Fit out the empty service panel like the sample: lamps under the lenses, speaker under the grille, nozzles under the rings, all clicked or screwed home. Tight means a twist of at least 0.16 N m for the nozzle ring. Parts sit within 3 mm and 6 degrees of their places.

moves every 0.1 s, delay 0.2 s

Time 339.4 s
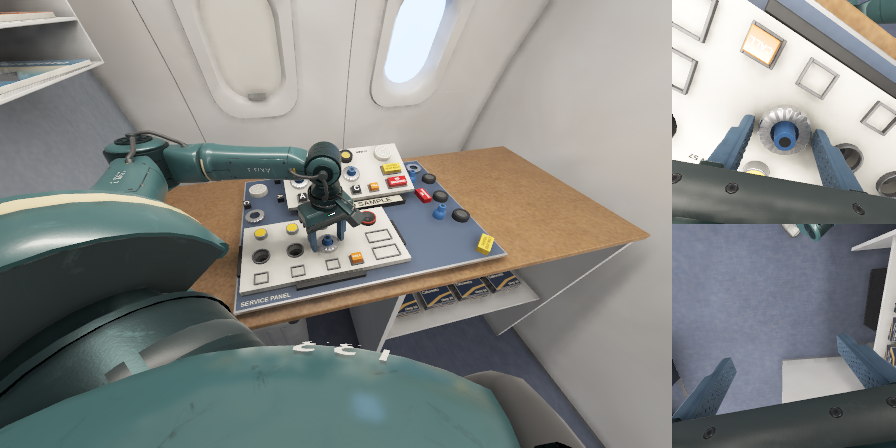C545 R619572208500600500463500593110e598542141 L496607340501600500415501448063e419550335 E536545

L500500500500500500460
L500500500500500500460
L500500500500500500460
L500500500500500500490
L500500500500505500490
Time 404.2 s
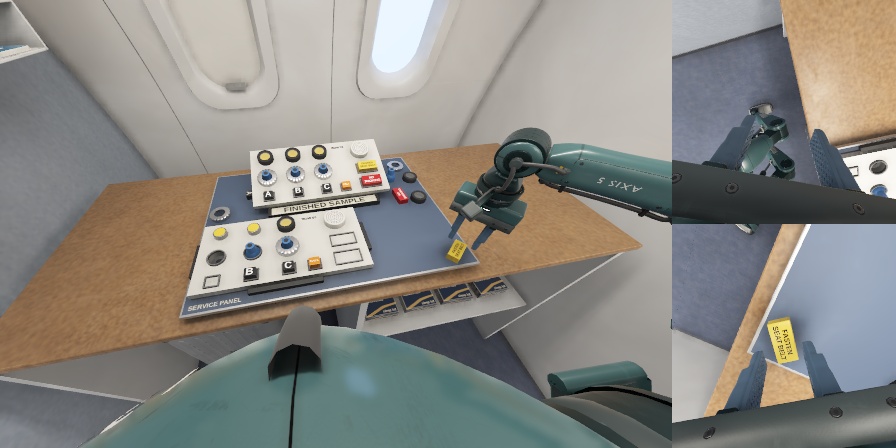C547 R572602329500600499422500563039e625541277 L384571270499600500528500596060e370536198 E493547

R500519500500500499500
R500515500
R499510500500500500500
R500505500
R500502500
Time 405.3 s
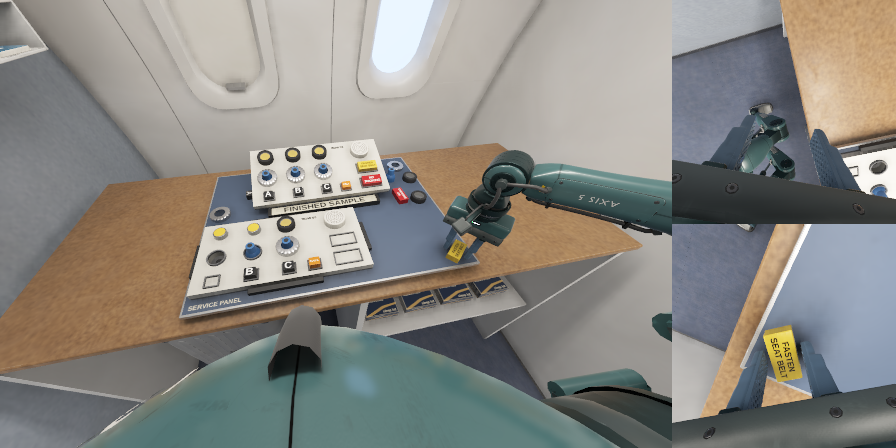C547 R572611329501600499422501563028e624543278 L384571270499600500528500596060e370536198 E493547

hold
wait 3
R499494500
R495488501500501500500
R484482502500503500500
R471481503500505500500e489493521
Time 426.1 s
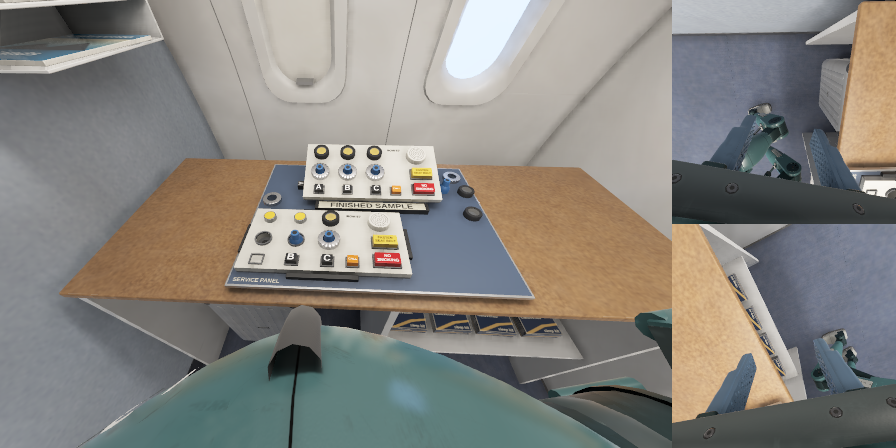C547 R657572271499600499478499403063e623526206 L384571270499600500528500596060e370537198 E493547

B498495582
B499495583
B499495582
B498495579
B498496575
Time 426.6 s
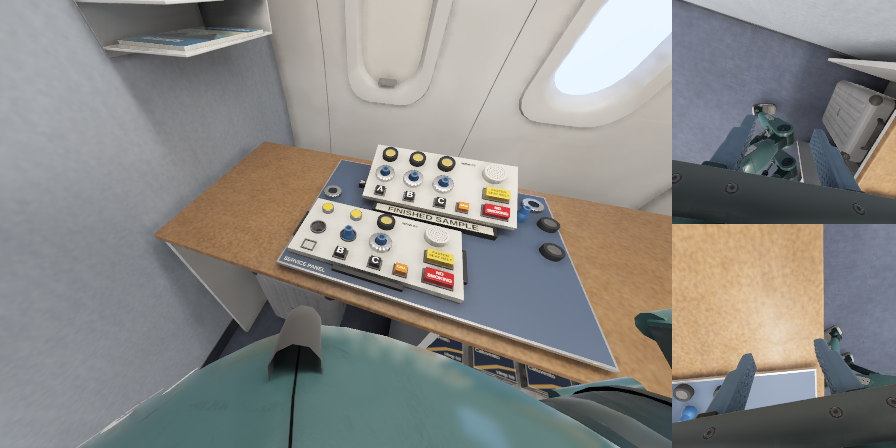C547 R657572271499600499478499403063e623526206 L384571270499600500528500596060e370537198 E493547

B498496569
B499496563
B499496556
B499497547
B499498538
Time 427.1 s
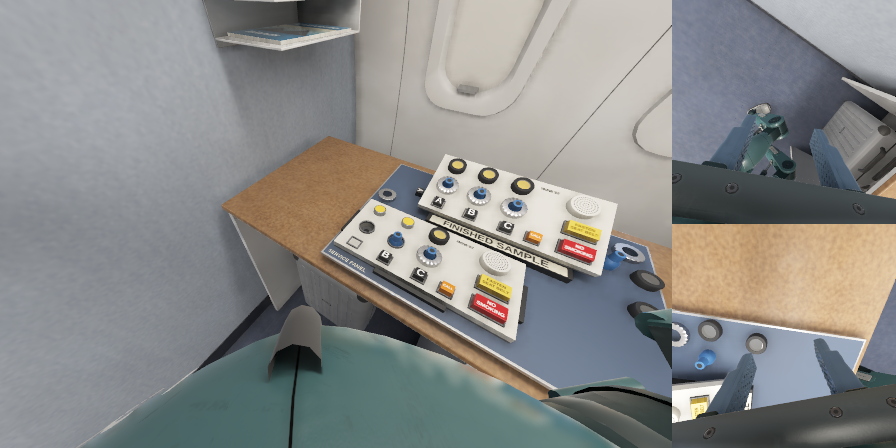C547 R657572271499600499478499403063e623526206 L384571270499600501528500596060e370537198 E493547

B499499527
B499499517
hold
hold
hold
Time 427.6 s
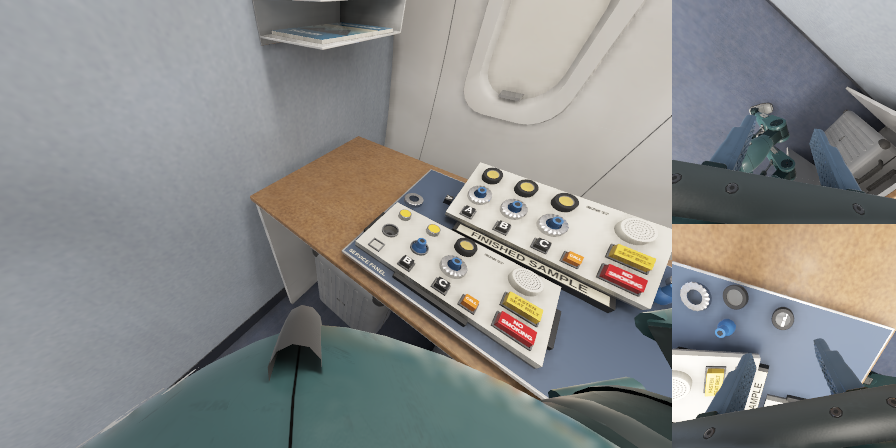C547 R657572271499600499478499403063e623526206 L384571270499600500528500596060e370537198 E493547

hold
hold
E498500
E482498
E453495
E418491
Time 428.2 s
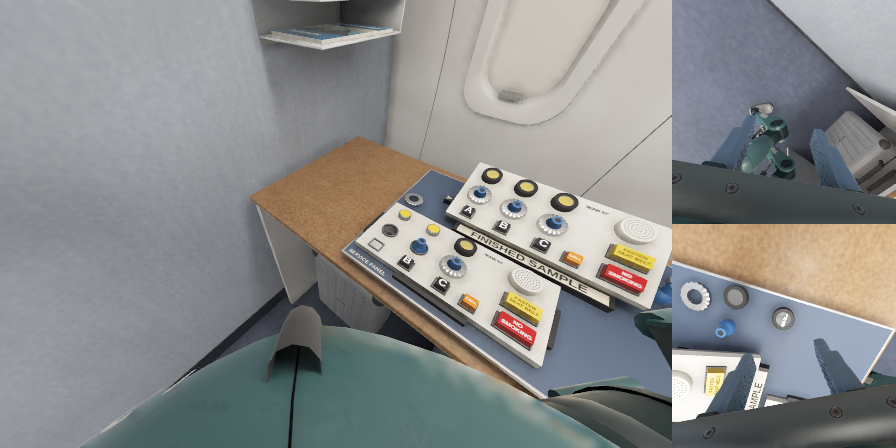C547 R656572273499600499479499402063e623526208 L383571268499600500527500596060e371537196 E492547

E388488
E371486
E369486
E384487
E414491
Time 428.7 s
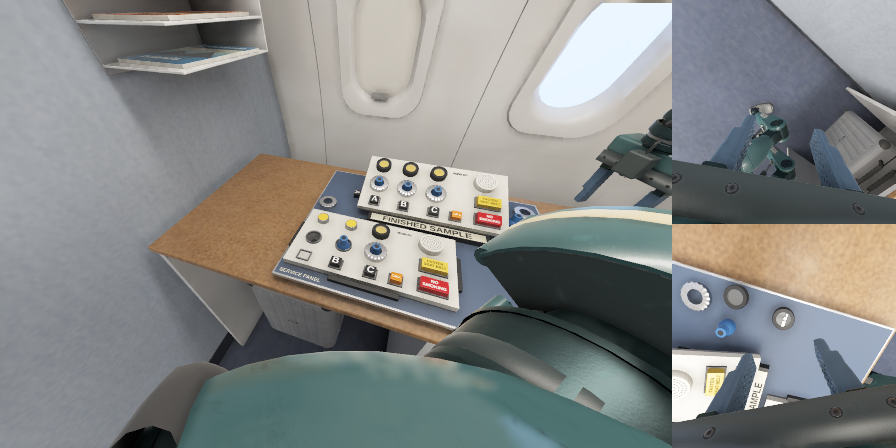C544 R611574348500600499533499406063e617527275 L380572202499600500473500596060e407538134 E461544

hold
hold
hold
hold
hold
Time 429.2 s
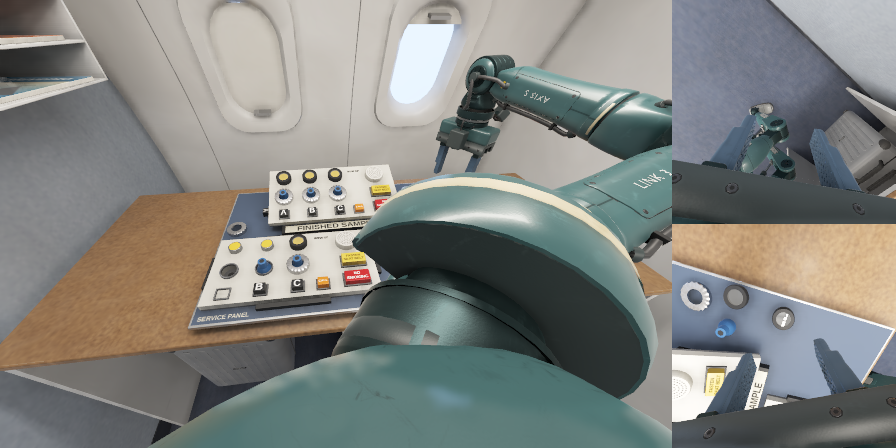C542 R572574375500600499559499419063e598528307 L394573168499600500446500584060e439539111 E444542

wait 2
R500506500500500500494
R500513500500499500500
R499523500500492500500
R499531500500484500500
R499538500500476500500
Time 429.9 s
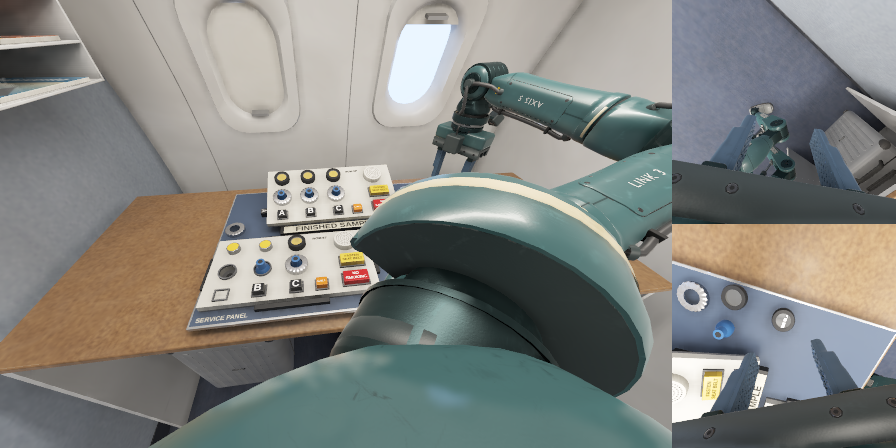C542 R571579376500600499563499422057e598529307 L394573168499600500446500584060e439539111 E443542

R499541500500471500500e501511501
R499537500501474500500e501511501
R499531500501480500500e500508502
R499521500500488500500e500506502
R499513500500494500500
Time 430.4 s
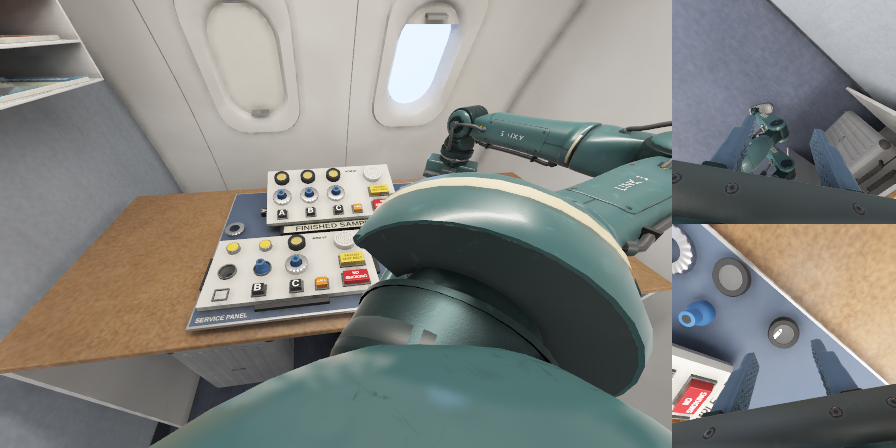C542 R571599376500600499590499456057e599533307 L394573168499600500446500584060e439539111 E443542

R500506501
R500503500
hold
hold
hold
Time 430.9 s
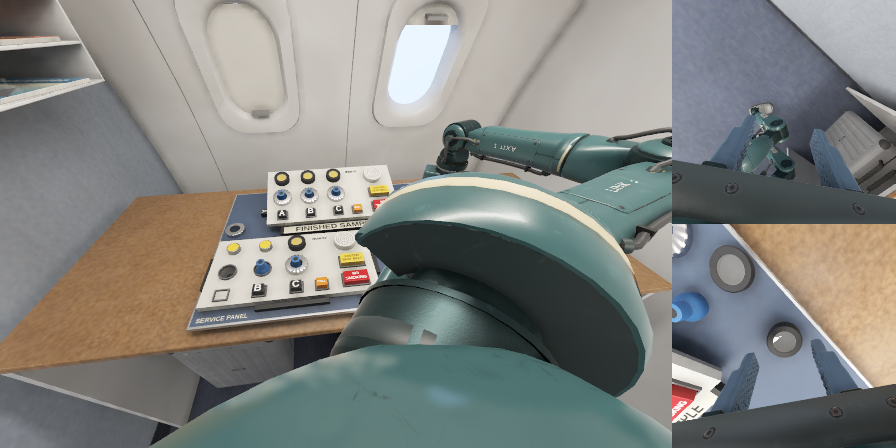C542 R570603376500600499592499460057e598535308 L394573168499600500446500584060e439539111 E443542

R501507500
R501514499
R500520499
R500521500
R500517500
R500511500
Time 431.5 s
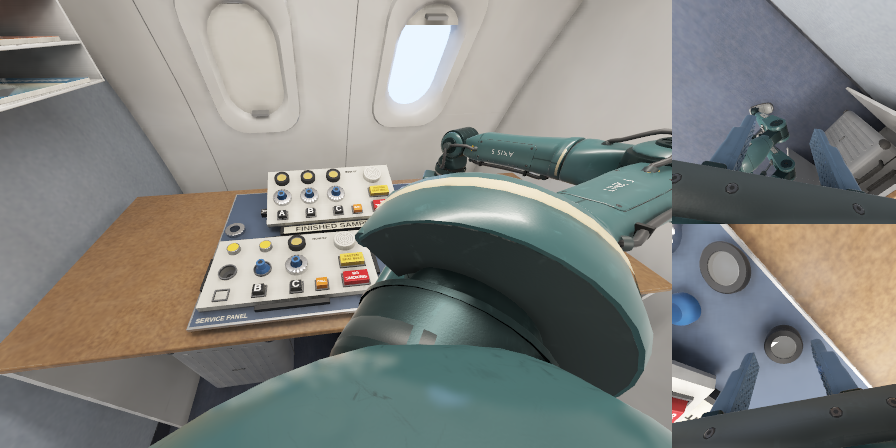C542 R571609375500600499592499460057e598536309 L394573168499600500446500584060e439539111 E443542

R500505500
hold
hold
R500500500500500500460
R500500500500500500460
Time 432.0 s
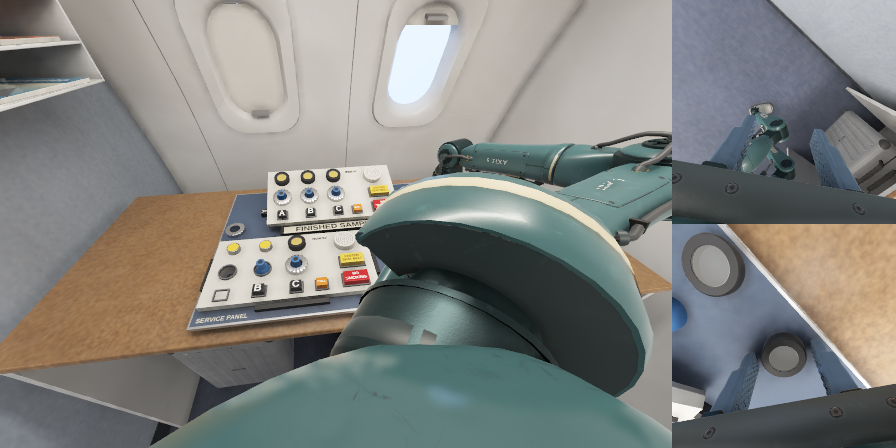C542 R571613375500600499592499460057e598536310 L394573168499600500446500584060e439539111 E443542

R500500500500500500460
R500500500500500500460
R500500500500500500490
R500500500500500500490
R500500500500500500490
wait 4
R499494500
R495486499e501499497
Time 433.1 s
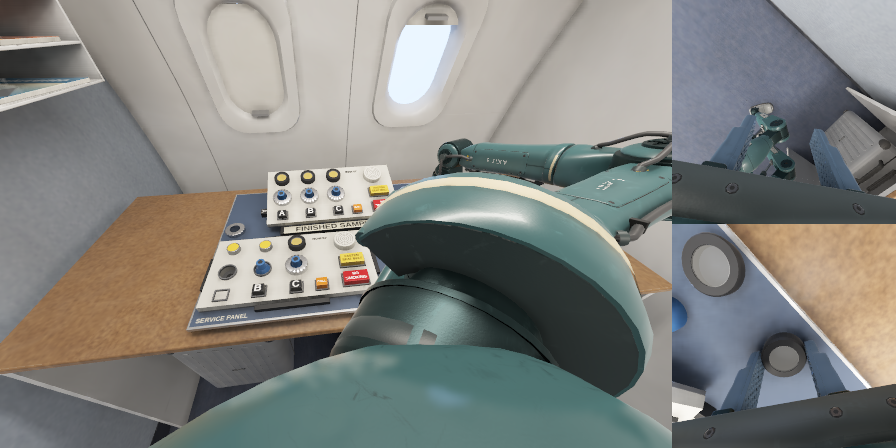C542 R571613375500600499592499460045e598536310 L394573168499600500446500584060e439539111 E443542

R482478495e500498499
R468475492500499500500e499498502
R455476490500497500500e496497509
R445479488500497500500e492498517
R440484486499496500500e489501523
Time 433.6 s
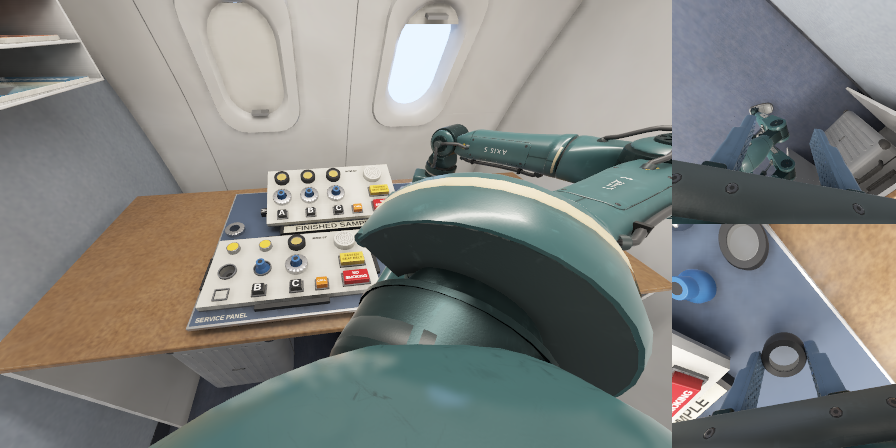C542 R558603373501600500592499462045e597535311 L394573168499600500446500584060e439539111 E443542

R439487485499496500500
R439491485500496501500
R438493485500495501500
R439495485499495501500
R438496485499495500500
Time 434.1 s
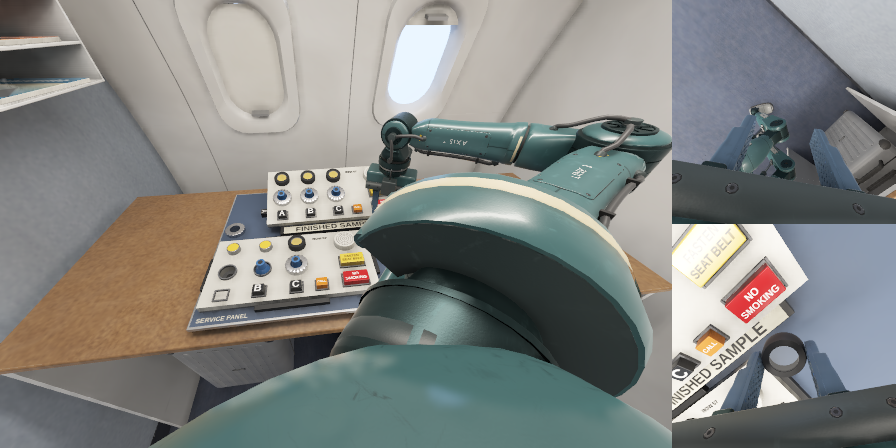C542 R527596365501600500595499469045e589536325 L394573168499600500446500584060e439539111 E443542

R438498485500495500500
R438500485501495500500
R438501485500495500500
R439503486500495500500
R438505486500496501500
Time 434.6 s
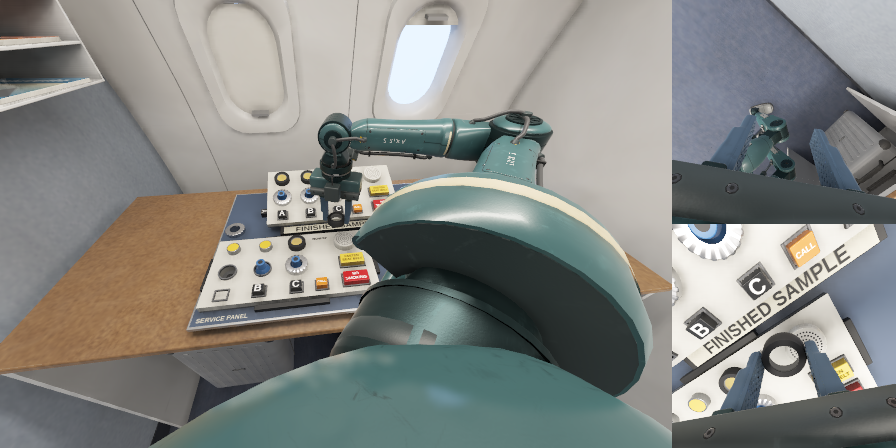C542 R494596358502600499597498478045e567540346 L394573168499600500446500584060e439539111 E443542

R440506485500496501500
R444508486e445507516
R450510488500498500500
R461510491500498500500
R472510493500498501500
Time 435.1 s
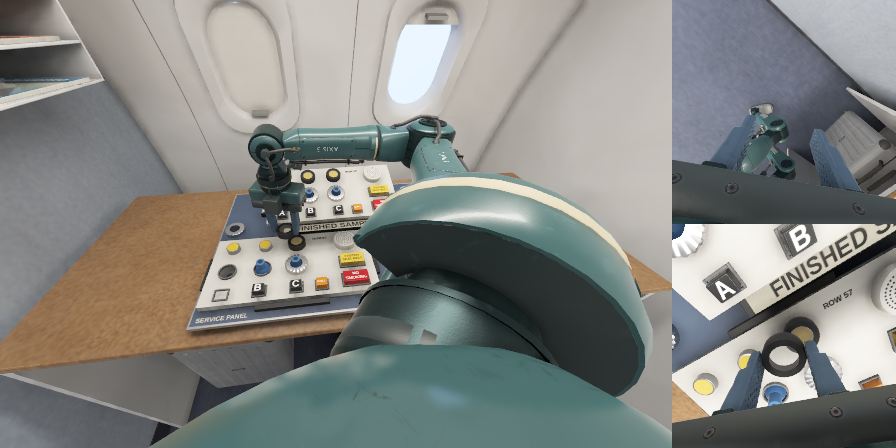C542 R464599351502600499599498484045e538544357 L394573168499600500446500584060e439539111 E443542

R483510496
R491509498
R496506500
hold
R500500500
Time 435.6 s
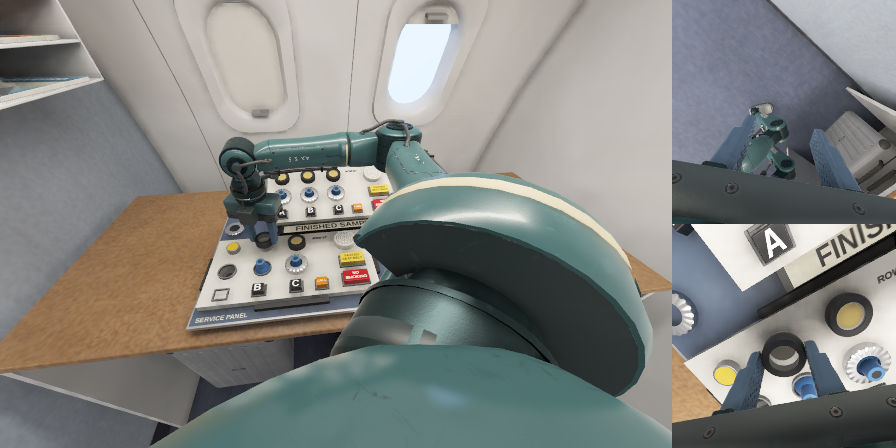C542 R455604349501600499599499485045e529547357 L394573168499600500446500584060e439539111 E443542

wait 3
R500501500
R499502501
R499504501
R500504500
R500504499
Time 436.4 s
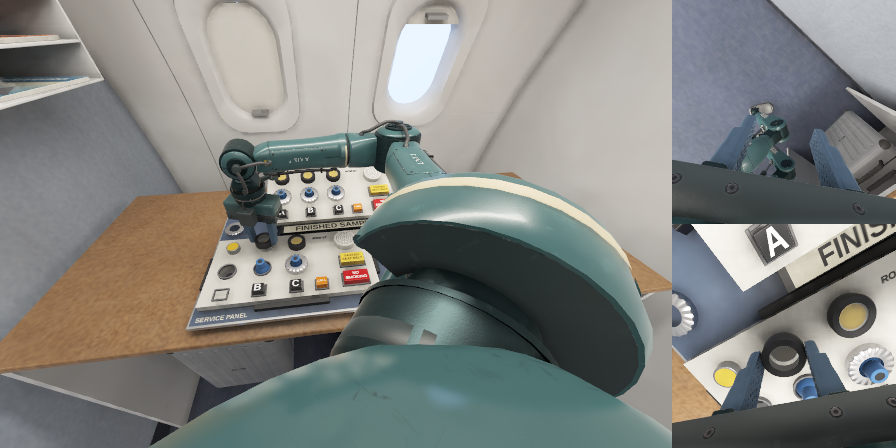C542 R455604349501600499599499485045e529547357 L394573168499600500446500584060e439539111 E443542

R500504500
R500503500
hold
hold
R500503500
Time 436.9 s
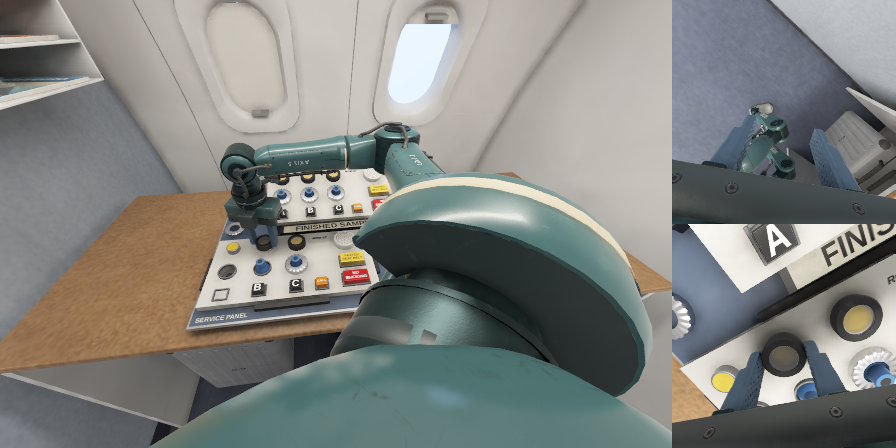C542 R455606349501600499599499485045e529548357 L394573168499600500446500584060e439539111 E443542

R500506500
R500508500
R500508500
R500509500
R500512500
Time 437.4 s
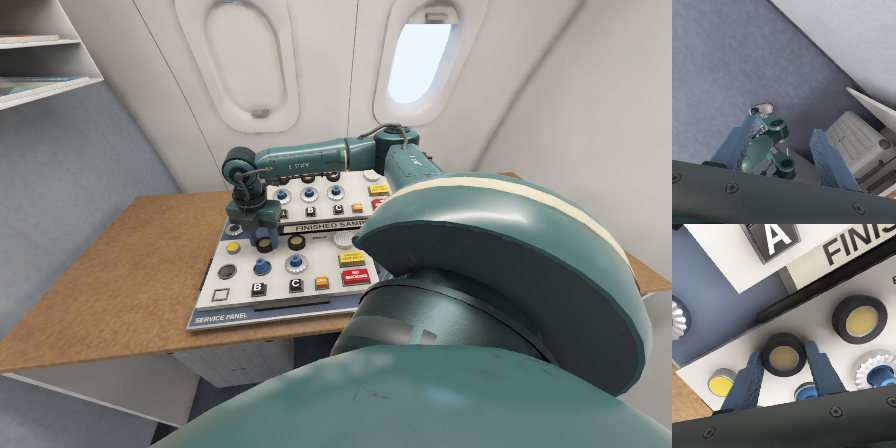C542 R455608349501600500599499485045e528548357 L394573168499600500446500584060e439539111 E443542

R500514500
R500516500
hold
hold
R500510500
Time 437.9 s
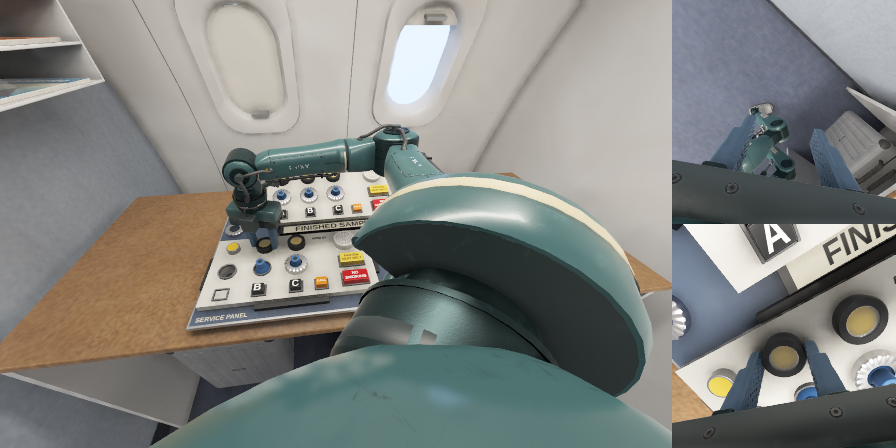C542 R454608350501600500599499485045e528549358 L394573168499600500446500584060e439539111 E443542

R500506500
R500503500
R500500500
hold
R500499500
hold
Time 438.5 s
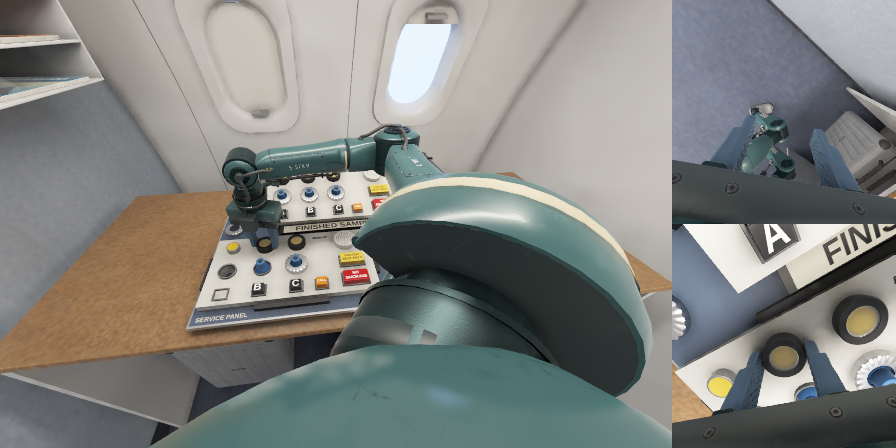C542 R455608349501600500599499485045e529549357 L394573168499600500446500584060e439539111 E443542

hold
R500499500500500499510
R500499500500500499509
hold
hold
hold
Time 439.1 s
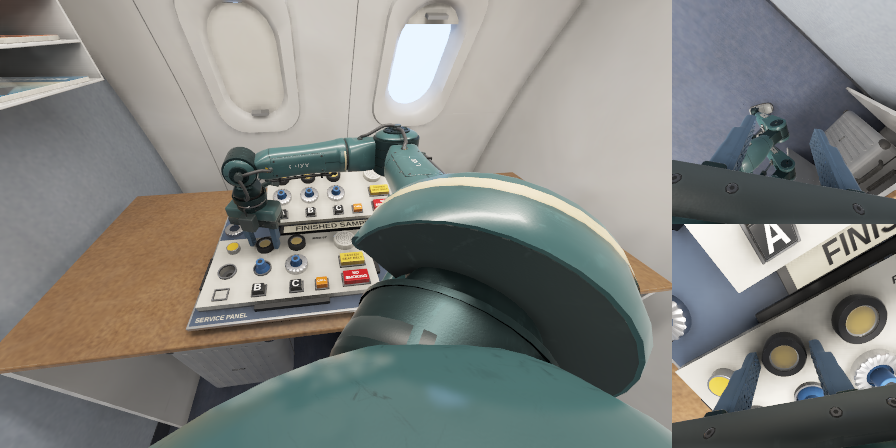C542 R455608349501600500599499485054e528548357 L394573168499600500446500584060e439539111 E443542

hold
R500493500500500500504
R502486501
R511478506
R524474511
R538473517
R547477521
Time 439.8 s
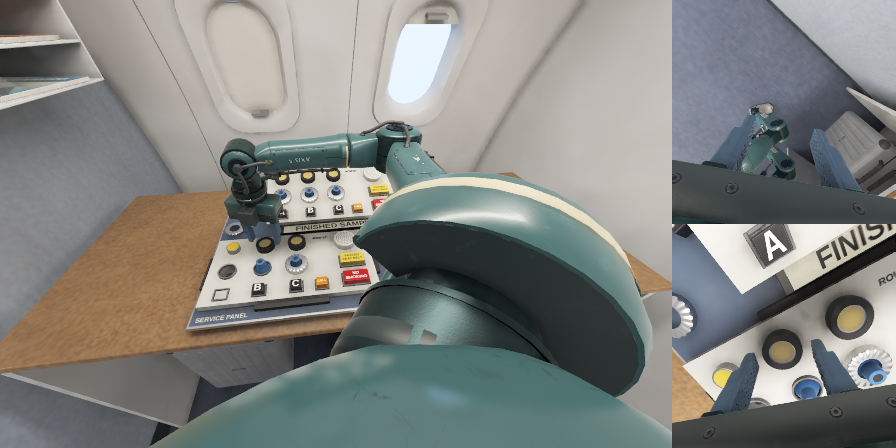C542 R458601351501600500599499485058e534546357 L394573168499600500446500584060e439539111 E443542

R552482524
R554486525
R554489525
R555491525
R556494526
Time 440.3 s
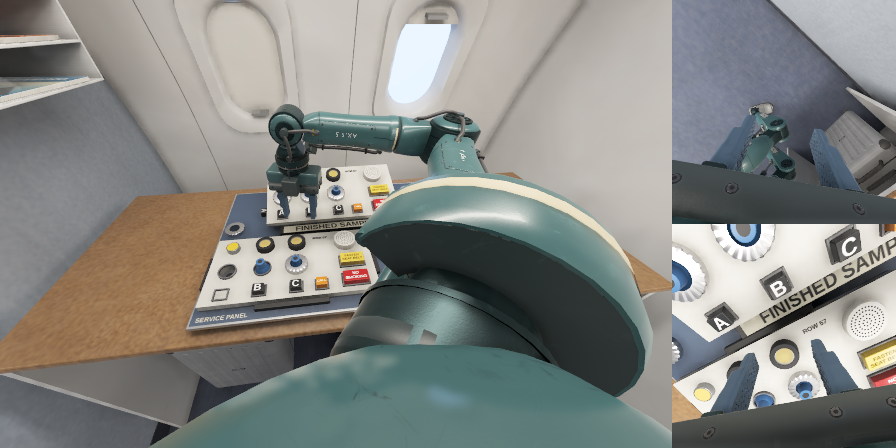C542 R483590362501600500599499485058e559541350 L394573168499600500446500584060e439539111 E443542

R556496526
R555498525
R555499526e529497477
R555501526e524498478
R555502526500499500500e522500479
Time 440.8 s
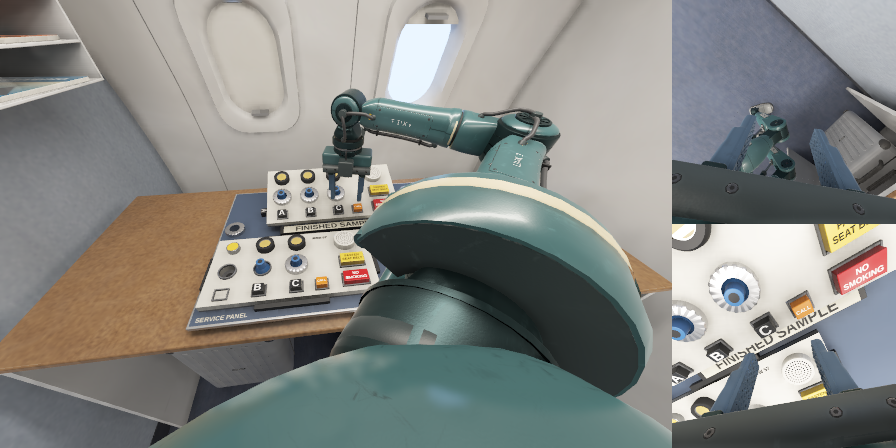C542 R513588375501600499599499485058e578538337 L394573168499600500446500584060e439539111 E443542

R556504525
R555506525
R555509525
R553511525
R552514524e504502495
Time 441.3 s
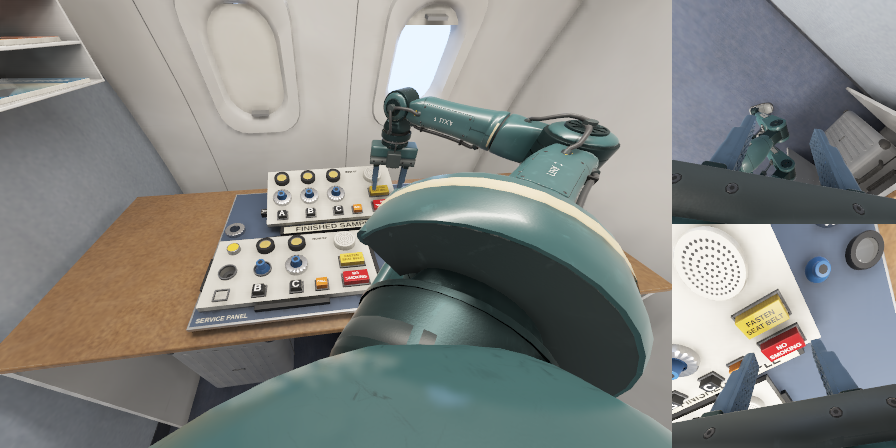C542 R542590388500600499599499486058e587537328 L394573168499600500446500584060e439539111 E443542

R548517522
R540518518501500499500
R531518514
R519514510
R510510506
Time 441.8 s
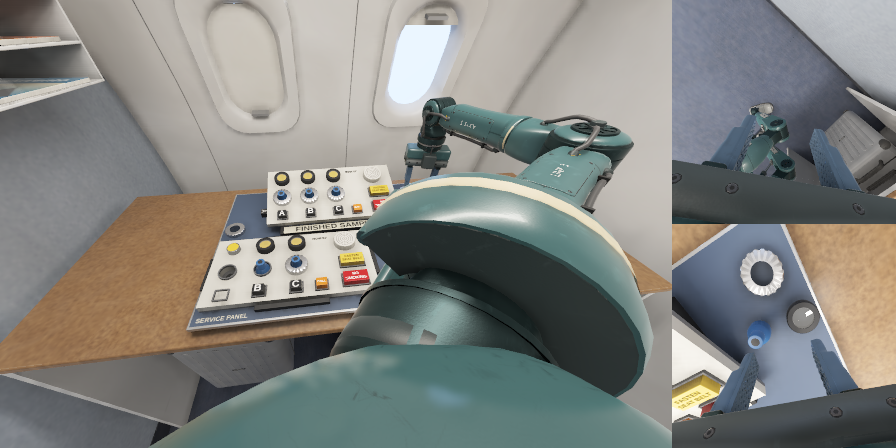C542 R567598399501600499599499486058e587538328 L394573168499600500446500584060e439539111 E443542

R504505502
R501502501
hold
hold
hold
R501508499
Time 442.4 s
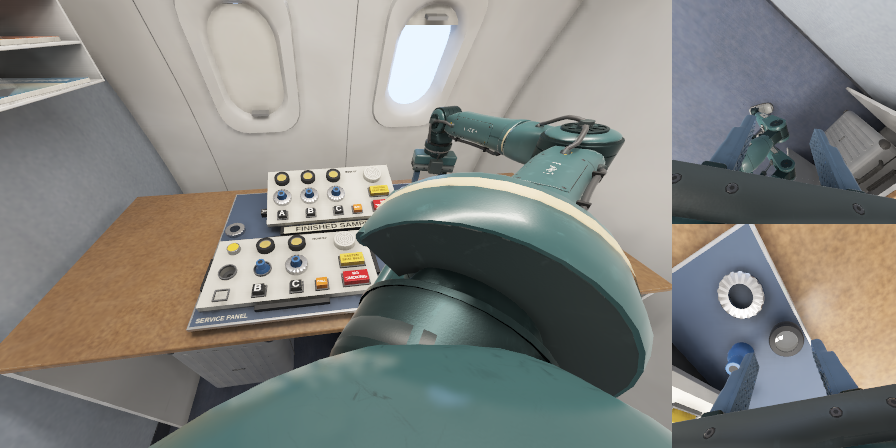C542 R571602401501600499599499486058e586538329 L394573168499600500446500584060e439539111 E443542

R502516498
R502522498499501501500
R501522499
R501518500500500500500e499506502
R500512500
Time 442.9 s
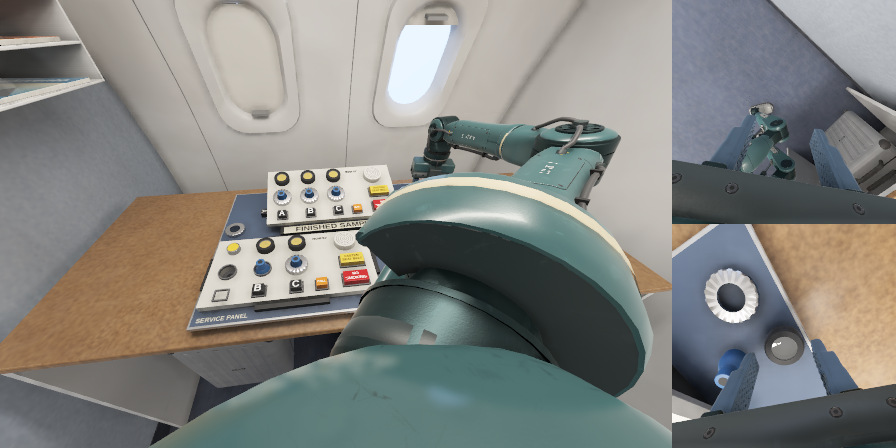C542 R572610401500600499599500485058e586539330 L394573168499600500446500584060e439539111 E443542

R500506500
hold
hold
hold
R500500500500500500460
R500500500500500500460
